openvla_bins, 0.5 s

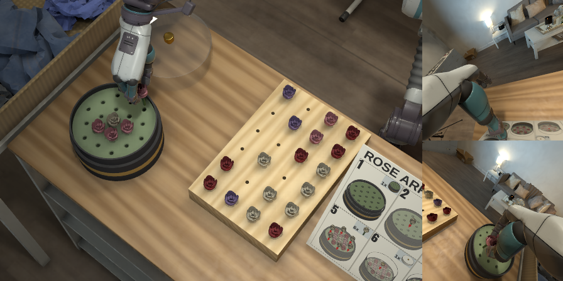R -155 -114 1453, 4 46 89, -43 81 -40, 14, tips 21 35 153, 23 82 155, 9 55 79. L 417 257 1143, 3 45 89, 30 -85 43, 119, tips 21 13 152, 30 -130 154, 6 -130 154. Camera 1441, -3 -45 -89

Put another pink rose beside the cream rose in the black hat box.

102 133 133 128 136 143 0 128 128 128 128 128 128 128 128 128 128 128 128 128 128 128 255 128 128 128 128 128 128 128 128 128
